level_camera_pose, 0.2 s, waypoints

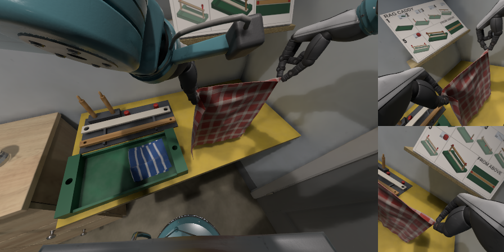R 249 178 309, -16 98 -6, -26 2 97, 0, tips 15 40 124, 16 55 125, 6 45 66. L 12 178 222, 29 95 10, 1 10 -99, 0, tips 14 -39 125, 16 -52 126, 6 -45 63. Base. Head -2 52. Camera 477, 0 79 62, 100 0 0
R562545327484598494474502597000t500500500i500500500m500500500 L503545306529595510501510401000t500500500i500500500m500500500 B500500500 E500500

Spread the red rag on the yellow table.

Rt500503499i500498499 Lt502487496i502513495 E500499
